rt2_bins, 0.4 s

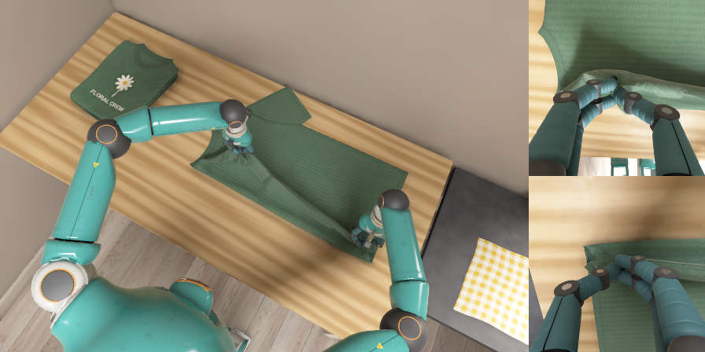R 537 -317 880, -22 -1 -97, -1 100 -1, 0, tips 0 -5 142, 12 6 145, -12 7 145. L 600 145 940, 7 1 -100, 1 -100 -1, 0, tips 0 4 141, 12 -7 145, -12 -7 145. Base. Camera 184 -170 1958, 34 19 -92, 49 -87 0

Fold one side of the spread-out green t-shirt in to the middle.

0 128 127 128 128 129 128 255 128 128 128 128 128 128 128 128 128 129 128 127 128 128 128 255 128 128 128 128 128 128 128 128 128 128 128 128
